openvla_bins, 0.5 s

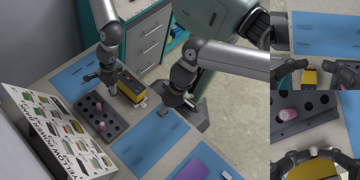R -109 -5 1039, -6 52 85, -44 -78 45, 11, tips 0 -17 130, 23 92 138, 0 12 131, -23 91 138. L 126 72 917, -6 52 85, -73 56 -39, 21, tips 0 20 129, 23 -103 129, 0 -18 131, -23 -102 129. Base. Camera 968, 6 -52 -85

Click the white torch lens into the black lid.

155 95 125 125 162 185 0 128 128 128 128 128 128 128 128 128 128 128 128 128 128 128 128 128 128 43 128 128 128 128 128 128 128 128 128 128 128 128 128 128 128
